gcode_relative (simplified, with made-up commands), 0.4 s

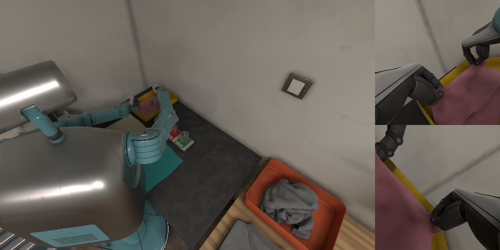R 770 -252 60, 52 -6 -85, 80 37 46, 0, tips 16 40 123, 20 54 125, 4 55 124. L 678 -106 52, 44 -33 -83, -90 -21 -39, 0, tips 15 -42 122, 21 -56 125, 4 -55 124. Base. Camera -274 -331 903, 64 -9 -76, -13 -99 1

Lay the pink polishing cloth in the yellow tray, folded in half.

T1 G91 G1 X-2.9 Y-2.1 Z-9.7 A-0.9 B0.4 C-0.3 S0.0
T2 G91 G1 X-2.2 Y-1.6 Z-7.2 A-1.3 B0.5 C-1.6 S0.4
